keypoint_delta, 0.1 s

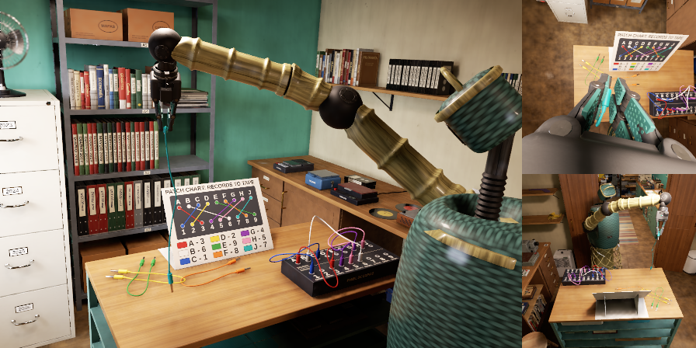R -266 194 1244, -10 91 41, 97 -1 25, 13. Camera 1575, 1 26 97, 100 -5 0

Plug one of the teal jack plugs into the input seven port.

R500500500512500503488500497
